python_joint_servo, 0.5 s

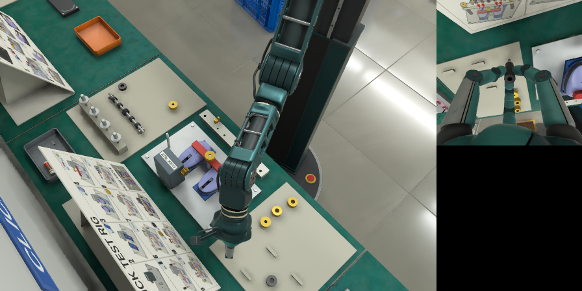R joints -10 20 66 16 -49 155, 547 103 75, 1 0 -100, -88 -48 0, 14, tips 0 -15 152, 14 8 153, -13 8 153. Torso joints 838. Base. Camera 825 213 1051, -44 -25 -86, -54 84 3
arm.servo_j([-0.171, 0.352, 1.152, 0.278, -0.847, 2.697])
arm.gripper.move(0.014)
arm.move_thumb(0.000, -0.015, 0.152)
arm.move_index(0.014, 0.008, 0.153)
arm.move_middle(-0.013, 0.008, 0.153)
torso.move(0.838)
base.move(0.000, 0.000, 0.000)

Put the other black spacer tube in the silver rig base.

arm.servo_j([-0.170, 0.349, 1.184, 0.271, -0.877, 2.708])
arm.gripper.move(0.000)
arm.move_thumb(0.000, -0.008, 0.149)
arm.move_index(0.005, 0.002, 0.148)
arm.move_middle(-0.002, 0.001, 0.147)
